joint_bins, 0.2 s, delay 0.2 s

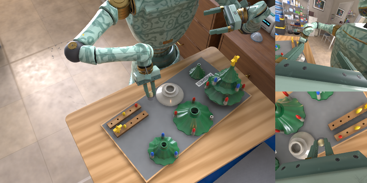R joints 92 62 -83 133 -150 100 40, 488 -242 86, 39 0 -92, 0 -100 0, 21. L joints 53 29 -11 124 -89 98 -58, 383 82 308, -29 -94 -16, -96 29 3, 110. Torso joints 196. Base. Camera 1138 -502 1115, -54 17 -82, 36 93 -5

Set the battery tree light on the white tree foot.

140 110 127 129 135 135 127 35 128 128 128 128 128 128 128 255 129 128 128 128
